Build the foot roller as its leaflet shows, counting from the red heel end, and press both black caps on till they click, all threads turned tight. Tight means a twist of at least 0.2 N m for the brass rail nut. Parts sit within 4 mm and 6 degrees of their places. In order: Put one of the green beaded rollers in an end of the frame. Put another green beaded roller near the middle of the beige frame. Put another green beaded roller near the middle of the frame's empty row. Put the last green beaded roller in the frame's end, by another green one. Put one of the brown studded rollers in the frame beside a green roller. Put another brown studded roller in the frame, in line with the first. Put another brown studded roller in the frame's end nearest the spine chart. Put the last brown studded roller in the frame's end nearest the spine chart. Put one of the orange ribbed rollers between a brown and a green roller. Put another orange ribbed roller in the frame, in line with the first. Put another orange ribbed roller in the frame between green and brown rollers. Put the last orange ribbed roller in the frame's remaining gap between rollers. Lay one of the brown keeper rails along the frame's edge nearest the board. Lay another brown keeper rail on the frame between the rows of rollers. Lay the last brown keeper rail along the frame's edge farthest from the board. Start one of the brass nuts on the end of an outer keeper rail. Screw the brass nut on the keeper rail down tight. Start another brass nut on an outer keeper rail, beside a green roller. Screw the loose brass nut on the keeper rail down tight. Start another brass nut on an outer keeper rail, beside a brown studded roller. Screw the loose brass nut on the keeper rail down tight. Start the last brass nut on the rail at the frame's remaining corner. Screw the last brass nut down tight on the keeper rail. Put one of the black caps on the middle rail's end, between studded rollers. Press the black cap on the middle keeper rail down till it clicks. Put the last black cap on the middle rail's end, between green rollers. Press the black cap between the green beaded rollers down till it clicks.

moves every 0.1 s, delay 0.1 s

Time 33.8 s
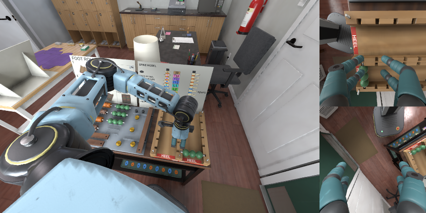C548 R603576246500600500426500567112t519434631i519566631m481566631r481434631e618549176 L520629313501600500517500598037t518526631i519473631m481473631r481526631e448559335 E533549

L440500534
L440500534
L440500534
L440500534
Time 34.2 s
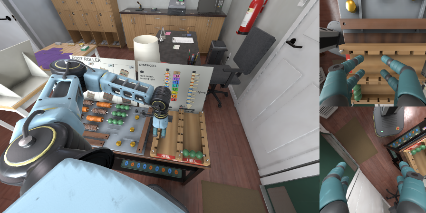C548 R603576246500600500426500567112t519434631i519566631m481566631r481434631e618549176 L500629324501600500517500599037t518526631i519473631m481473631r481526631e425558328 E533549

L440500535
L440500535
L440500535
L440500534501499501500
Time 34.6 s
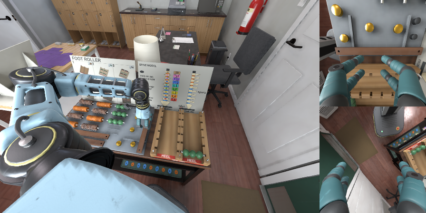C548 R603576246500600500426500567112t519434631i519566631m481566631r481434631e619549176 L480629336501600500517500599036t518526631i519473631m481473631r481526631e408558316 E533549

L440500534
L440500534
L439500534
L440500534e486501476
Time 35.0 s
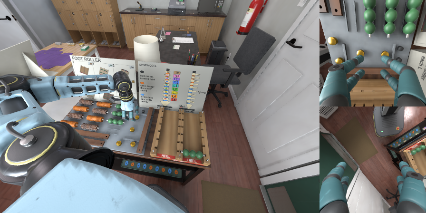C548 R603576246500600500426500567112t519434631i519566631m481566631r481434631e619549176 L461629348501600500516500599036t518526631i519473631m481473631r481526631e399558305 E533549

L441501534e490503481
L443504533
L453512527
L465521519
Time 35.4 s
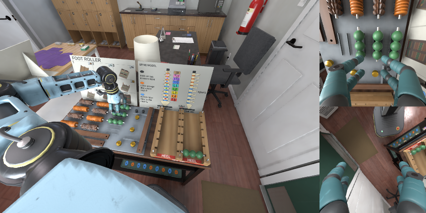C548 R603576246500600500426500567112t519434631i519566631m481566631r481434631e619549177 L442630359501600500516500599036t518526631i519473631m481473631r481526631e396558300 E533549

L479522510
L490518505
L496511501
hold
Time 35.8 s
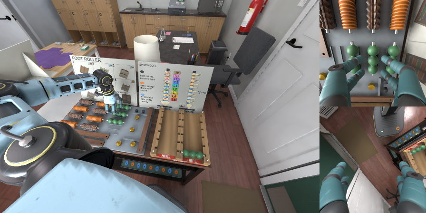C548 R603576246500600500426500567112t519434631i519566631m481566631r481434631e619549176 L437637362500600500516500599036t518526631i519473631m481473631r481526631e397558301 E533549

hold
hold
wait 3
L501500498
hold
